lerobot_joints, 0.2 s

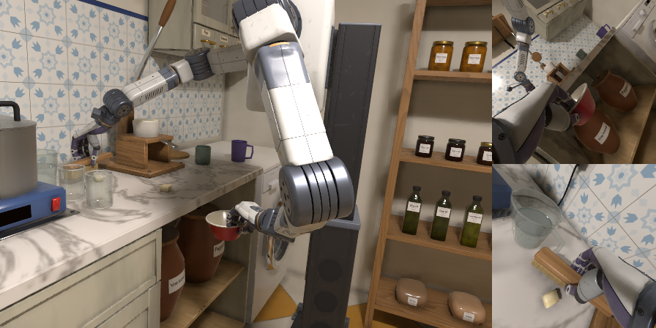R joints 82 16 -115 66 54 -40 68, 694 -64 942, 0 -1 -100, 99 14 0, 30, tips 15 24 124, 20 69 125, 4 67 126, -13 66 121, -28 64 110. L joints -27 30 -65 99 -122 -33 109, 150 -30 812, 54 -34 -77, -48 63 -61, 0, tips 15 -39 124, 20 -54 125, 4 -51 125, -12 -53 121, -27 -49 108. Torso joints 843. Camera -76 907 1216, 22 -95 -21, -97 -24 7
{"right_j1.pos": 81.6, "right_j2.pos": 15.7, "right_j3.pos": -114.8, "right_j4.pos": 65.6, "right_j5.pos": 54.4, "right_j6.pos": -40.5, "right_j7.pos": 68.2, "right_grip.pos": 31, "right_thumb_x.pos": 14.9, "right_thumb_y.pos": 23.5, "right_thumb_z.pos": 124.2, "right_index_x.pos": 20.0, "right_index_y.pos": 68.8, "right_index_z.pos": 125.4, "right_middle_x.pos": 3.8, "right_middle_y.pos": 67.5, "right_middle_z.pos": 125.6, "right_ring_x.pos": -12.8, "right_ring_y.pos": 65.7, "right_ring_z.pos": 121.5, "right_little_x.pos": -27.8, "right_little_y.pos": 63.7, "right_little_z.pos": 109.6, "left_j1.pos": -27.4, "left_j2.pos": 29.6, "left_j3.pos": -64.7, "left_j4.pos": 98.8, "left_j5.pos": -122.0, "left_j6.pos": -33.2, "left_j7.pos": 108.6, "left_grip.pos": 0, "left_thumb_x.pos": 14.5, "left_thumb_y.pos": -38.9, "left_thumb_z.pos": 123.8, "left_index_x.pos": 19.9, "left_index_y.pos": -53.7, "left_index_z.pos": 125.3, "left_middle_x.pos": 4.0, "left_middle_y.pos": -51.4, "left_middle_z.pos": 125.2, "left_ring_x.pos": -12.0, "left_ring_y.pos": -53.2, "left_ring_z.pos": 121.2, "left_little_x.pos": -26.8, "left_little_y.pos": -49.4, "left_little_z.pos": 107.9, "t1.pos": 842.7}

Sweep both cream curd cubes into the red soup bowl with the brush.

{"right_j1.pos": 80.2, "right_j2.pos": 15.0, "right_j3.pos": -114.7, "right_j4.pos": 63.8, "right_j5.pos": 53.6, "right_j6.pos": -39.5, "right_j7.pos": 68.2, "right_grip.pos": 15, "right_thumb_x.pos": 15.1, "right_thumb_y.pos": 62.6, "right_thumb_z.pos": 108.2, "right_index_x.pos": 20.6, "right_index_y.pos": 45.9, "right_index_z.pos": 117.3, "right_middle_x.pos": 4.4, "right_middle_y.pos": 55.2, "right_middle_z.pos": 121.3, "right_ring_x.pos": -12.1, "right_ring_y.pos": 60.4, "right_ring_z.pos": 120.1, "right_little_x.pos": -27.5, "right_little_y.pos": 63.2, "right_little_z.pos": 109.5, "left_j1.pos": -27.6, "left_j2.pos": 28.4, "left_j3.pos": -61.5, "left_j4.pos": 100.4, "left_j5.pos": -118.9, "left_j6.pos": -29.0, "left_j7.pos": 103.7, "left_grip.pos": 0, "left_thumb_x.pos": 10.3, "left_thumb_y.pos": -71.3, "left_thumb_z.pos": 106.6, "left_index_x.pos": 19.2, "left_index_y.pos": -30.1, "left_index_z.pos": 113.4, "left_middle_x.pos": 4.7, "left_middle_y.pos": -42.4, "left_middle_z.pos": 120.1, "left_ring_x.pos": -11.7, "left_ring_y.pos": -49.3, "left_ring_z.pos": 119.2, "left_little_x.pos": -26.5, "left_little_y.pos": -48.6, "left_little_z.pos": 107.7, "t1.pos": 842.8}
